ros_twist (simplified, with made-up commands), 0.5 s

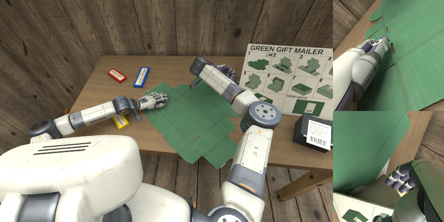R 691 -308 902, -20 -87 -45, 91 1 -42, 57, tips 15 11 124, 21 83 126, 4 83 125, -12 83 121, -28 85 109. L 599 81 768, 19 -18 -97, -70 66 -26, 28, tips 55 -104 74, 27 -141 98, 4 -152 103, -17 -142 100, -40 -122 85. Base. Camera 44 -145 1533, 58 17 -80, 15 -98 -10

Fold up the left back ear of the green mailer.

right_twist: {linear: {x: 0.000, y: 0.000, z: 0.000}, angular: {x: 0.00, y: 0.00, z: 0.00}}
right_gripper: {position: 0.057}
right_thumb: {thumb_x: 0.000, thumb_y: 0.000, thumb_z: 0.000}
right_index: {index_x: 0.000, index_y: 0.000, index_z: 0.000}
right_middle: {middle_x: 0.000, middle_y: 0.000, middle_z: 0.000}
right_ring: {ring_x: 0.000, ring_y: 0.000, ring_z: 0.000}
right_little: {little_x: 0.000, little_y: 0.000, little_z: 0.000}
left_twist: {linear: {x: -0.001, y: -0.001, z: 0.050}, angular: {x: 0.00, y: 0.00, z: 0.00}}
left_gripper: {position: 0.030}
left_thumb: {thumb_x: 0.000, thumb_y: 0.000, thumb_z: 0.000}
left_index: {index_x: 0.000, index_y: -0.005, index_z: -0.007}
left_middle: {middle_x: 0.000, middle_y: -0.009, middle_z: -0.008}
left_ring: {ring_x: -0.001, ring_y: -0.008, ring_z: -0.006}
left_little: {little_x: 0.000, little_y: 0.000, little_z: 0.000}
cmd_vel: {linear: {x: 0.000, y: 0.000}, angular: {z: 0.000}}
